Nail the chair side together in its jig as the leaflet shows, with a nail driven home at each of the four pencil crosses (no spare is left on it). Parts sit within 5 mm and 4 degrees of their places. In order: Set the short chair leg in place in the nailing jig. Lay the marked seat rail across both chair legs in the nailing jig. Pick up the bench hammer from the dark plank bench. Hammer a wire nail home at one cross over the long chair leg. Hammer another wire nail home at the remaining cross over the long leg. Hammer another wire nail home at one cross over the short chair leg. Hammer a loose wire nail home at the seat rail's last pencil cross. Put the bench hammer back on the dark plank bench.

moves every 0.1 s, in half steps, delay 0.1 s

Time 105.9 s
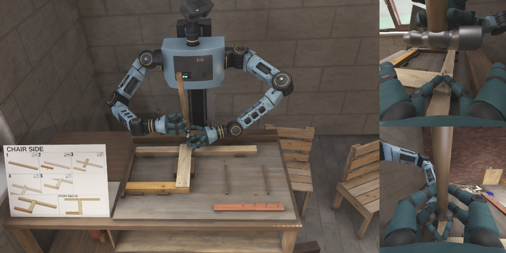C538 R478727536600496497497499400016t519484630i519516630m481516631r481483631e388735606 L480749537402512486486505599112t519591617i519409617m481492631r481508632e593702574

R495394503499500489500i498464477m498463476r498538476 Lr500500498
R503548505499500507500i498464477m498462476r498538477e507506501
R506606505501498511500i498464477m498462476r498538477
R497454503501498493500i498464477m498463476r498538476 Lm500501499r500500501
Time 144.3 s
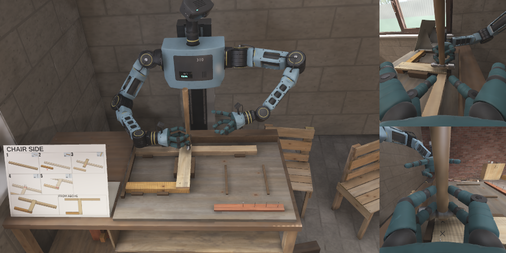C538 R478741537600499497497501400016t519483629i519515630m481517631r481483631e392740608 L512734542402512486486505599112t519591617i519409617m481480631r481520631e613689597

R506606502500498513500e520516501
R502546504499500504500e509510502
R493388505499500486500e484482494
R497462503501500496500e493494499
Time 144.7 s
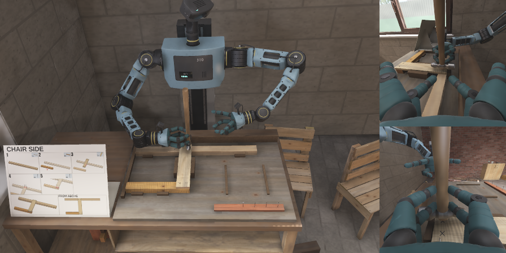C538 R478741537600499497497501400016t519483629i519515630m481517631r481483631e392740608 L512734542402512486486505599112t519591617i519409617m481480631r481520631e613689598

R506606502502500513500e520518501
R503548505502500504500e509510502
R493388505499500486500e484482494
R497462503500500497500e493492499
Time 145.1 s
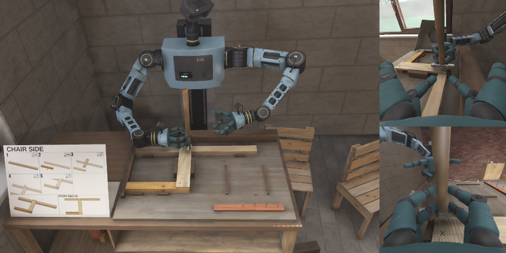C538 R478737536600496497497501400016t519483629i519515630m481517631r481483631e391739608 L512734542402512486486505599112t519591617i519409617m481480631r481520631e613689598

R506606502500498513500e520516501
R503546505500498506500e509510502
R493386505499500486500e484482494
R497462503500500497500e492494501
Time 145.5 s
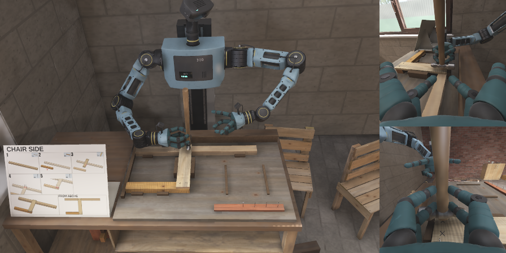C538 R478741537600499497497501400016t519483629i519515630m481517631r481483631e392740608 L512734542402512486486505599112t519591617i519409617m481480631r481520631e613689598

R505606504500500513500e520516501
R502548504502500504500e509510502
R493388505500500487500e484482494
R497462503500500497500e493494499
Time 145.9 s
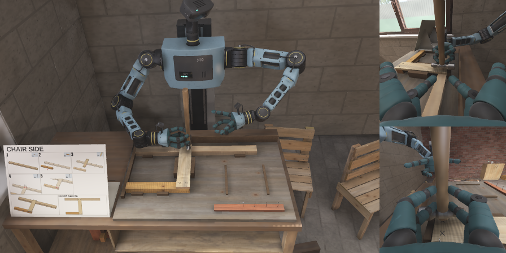C538 R478741537600498497497501400016t519483629i519515630m481517631r481483631e392740608 L512734542402512486486505599112t519591617i519409617m481480631r481520631e613689598

R506606505500498513500e520516501
R503548505502498504500e509510502
R493374505499500486500e481480492
R495388503501500490500e478478495
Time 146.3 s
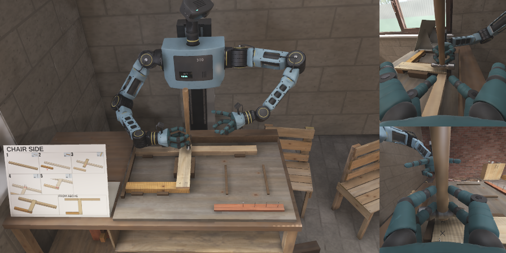C538 R478736536600497497497501400016t519483629i519515630m481517631r481483631e391739608 L512734542402512486486505599112t519591617i519409617m481480631r481520631e613689598

R502498504499500504500e497494497
R505582507501500511500
R503580505
R500548503
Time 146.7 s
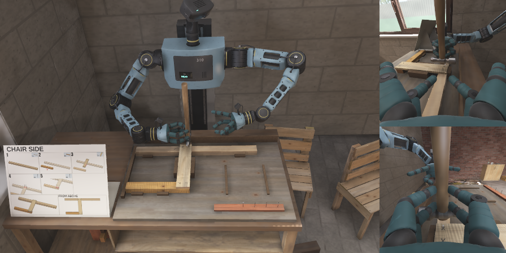C538 R478740537600499497497501400016t519483629i519515630m481517631r481483631e391739608 L512734542402512486486505599112t519591617i519409617m481480631r481520631e613689598

R499526502500500500500
R500512503
hold
hold
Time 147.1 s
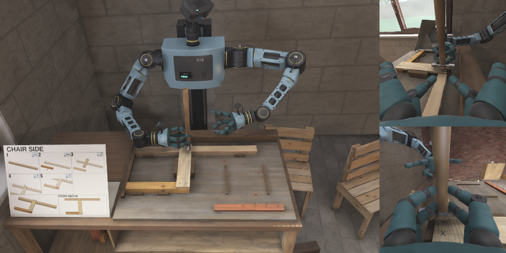C538 R478744537600499497497501400016t519483629i519515630m481517631r481483631e392740608 L512734542402512486486505599112t519591617i519409617m481480631r481520631e613689598

hold
R494414500501500490500
R492362503500500484500
R499482502498500499500e497494495
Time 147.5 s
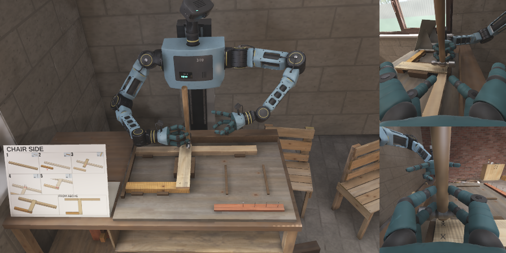C538 R478737536600496497497501400016t519483629i519515630m481517631r481483631e392740608 L512734542402512486486505599112t519591617i519409617m481480631r481520631e613689597

R507640504500500516500e523520501
R503562503500500506500e510510501
R495394503500500487500e485482493
R497462503500500497500e493494499
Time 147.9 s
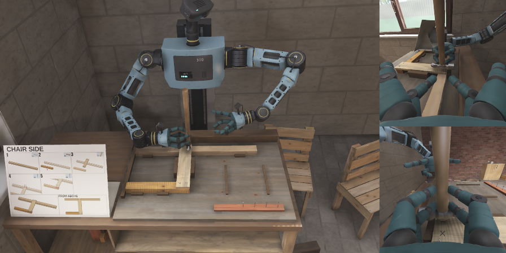C538 R478737536600496497497501400016t519483629i519515630m481517631r481483631e391739608 L512734542402512486486505599112t519591617i519409617m481480631r481520631e612689598

R505606504500498513500e520518501
R500548506500498506500e509510502
R493388505500500487500e482480493
R497462503501500496500e493492499
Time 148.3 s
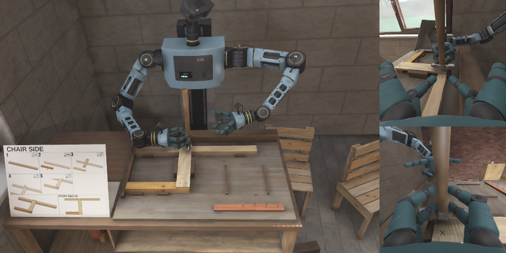C538 R478742537600499497498501400016t519483629i519515630m481517631r481483631e392740608 L512734542402512486486505599112t519591617i519409617m481480631r481520631e613689598

R507606504501500511500e521518503
R503548505500500506500e510510503
R493388505499500486500e482482493
R497462503500500497500e491494498
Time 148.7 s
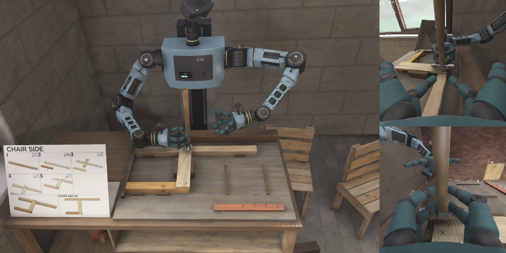C538 R478737536600497497497501400016t519483629i519515630m481517631r481483631e391739608 L512734542402512486486505599112t519591617i519409617m481480631r481520631e612689597

R506606502500498513500e521518500
R502548504500500506500e509510502
R493388505500500487500e484480494
R497462503501500496500e493492499
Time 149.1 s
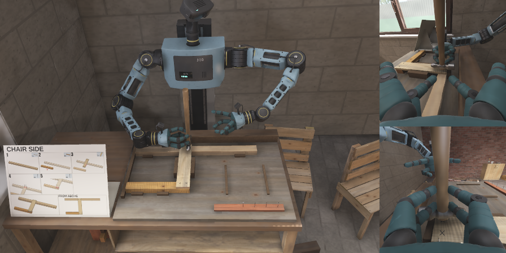C538 R478742537600499497497501400016t519483629i519515630m481517631r481483631e393740608 L512734542402512486486505599112t519591617i519409617m481480631r481520631e613689598

R507604504501498511500e521516500
R502548504500500506500e509510502
R493388505499500486500e484482494
R497462503500500497500e492494501
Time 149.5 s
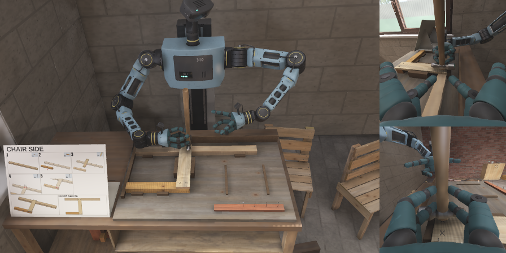C538 R478742537600499497497501400016t519483629i519515630m481517631r481483631e393740608 L512734542402512486486505599112t519591617i519409617m481480631r481520631e613689597

R506606505500498513500e520518501
R502548504500500506500e509510502
R493386505499500486500e484482494
R497462503501500496500e493494499
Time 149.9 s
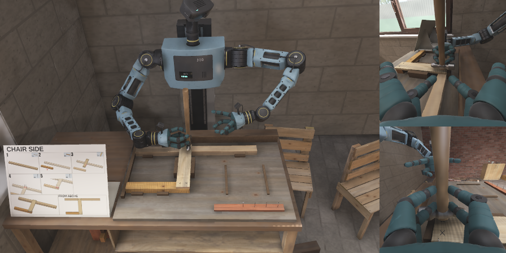C538 R478737536600497497497501400016t519483629i519515630m481517631r481483631e391739608 L512734542402512486486505599112t519591617i519409617m481480631r481520631e613689598

R507606504501500511500e520518501
R502548504502500504500e509510502
R493388505500500487500e484482494
R497462503500500497500e493492499
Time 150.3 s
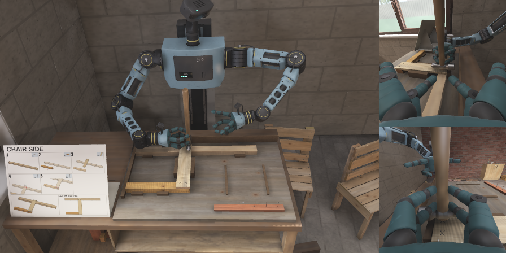C538 R478742537600498497497501400016t519483629i519515630m481517631r481483631e393740608 L512734542402512486486505599112t519591617i519409617m481480631r481520631e613689598

R507606504500498513500e521516500
R502548504500498506500e509508502
R493388505500500487500e484482494
R497462503500500497500e492494501
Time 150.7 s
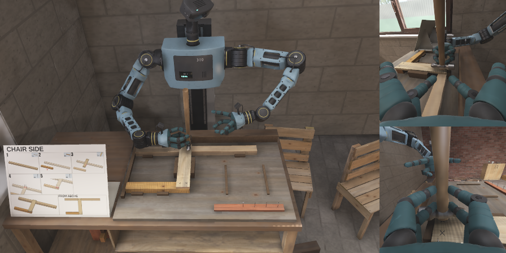C538 R478738536600497497497501400016t519483629i519515630m481517631r481483631e391739608 L512734542402512486486505599112t519591617i519409617m481480631r481520631e612689597

R506604505500500513500e520518501
R502548504499500504500e509510502
R493388505499500486500e484482494
R497462503501500496500e493494499
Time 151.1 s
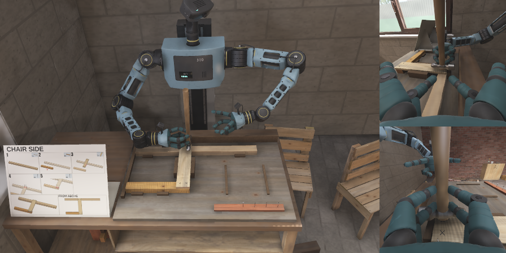C538 R478742537600499497497501400016t519483629i519515630m481517631r481483631e393740608 L512734542402512486486505599112t519591617i519409617m481480631r481520631e613689598

R506606505502498513500e520516501
R502548504502500504500e509508502
R493388505499500486500e482482493
R497462503500500497500e493494499
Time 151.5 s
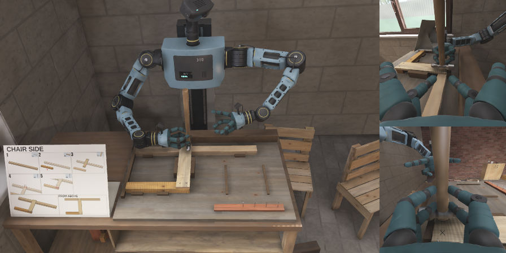C538 R478738536600496497497501400016t519483629i519515630m481517631r481483631e391739608 L512734542402512486486505599112t519591617i519409617m481480631r481520631e612689597

R507606504500498513500e521518500
R502546504500500506500e509510502
R493388505500500487500e484482494
R497462503500500497500e493494499
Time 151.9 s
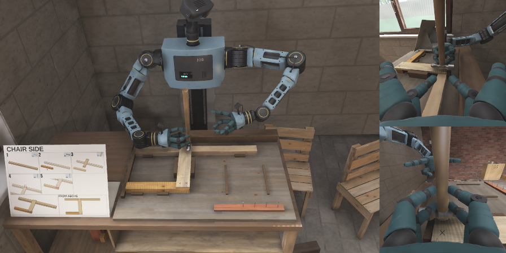C538 R478742537600498497497501400016t519483629i519515630m481517631r481483631e393740608 L512734542402512486486505599112t519591617i519409617m481480631r481520631e613689598

R507606504500498513500e521516500
R502548504502500504500e509508502
R493388505500500487500e484482494
R497462503501500496500e492494501
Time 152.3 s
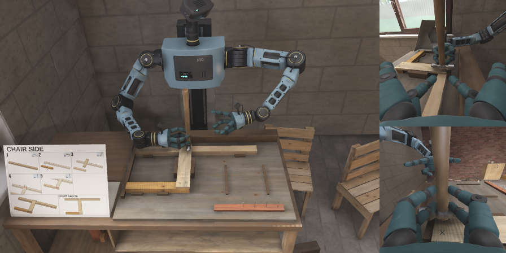C538 R478742537600498497497501400016t519483629i519515630m481517631r481483631e393740608 L512734542402512486486505599112t519591617i519409617m481480631r481520631e613689598

R506604505500498513500e520518501
R502548504499500504500e509510502
R493376505499500486500e482480493
R495388503501500490500e478478495
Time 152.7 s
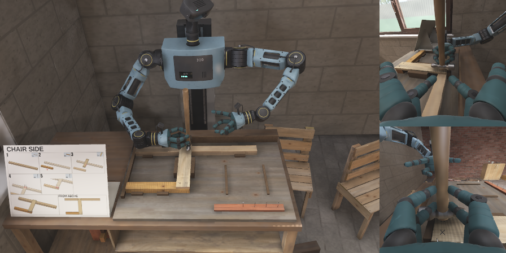C538 R478742537600498497497501400016t519483629i519515630m481517631r481483631e393740608 L512734542402512486486505599112t519591617i519409617m481480631r481520631e613689598

R503498505502498504500e497494497
R505582507501500511500
R503580505
R500548503
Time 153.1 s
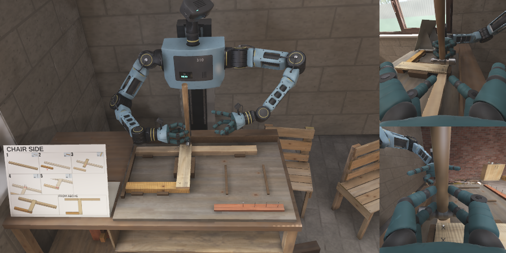C538 R478740537600499497497501400016t519483629i519515630m481517631r481483631e391739608 L512734542402512486486505599112t519591617i519409617m481480631r481520631e613689598

R500526503
R500512503
hold
hold
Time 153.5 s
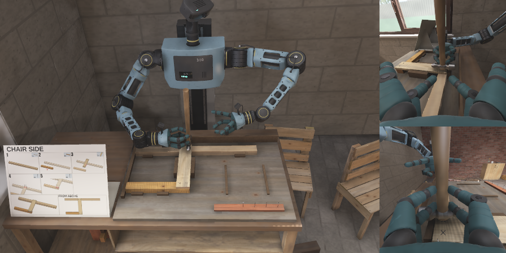C538 R478744537600499497497501400016t519483629i519515630m481517631r481483631e393740609 L512734542402512486486505599112t519591617i519409617m481480631r481520631e613689598

hold
R494414500503500490500
R492362501503498484500
R498482499501500498500e497494492
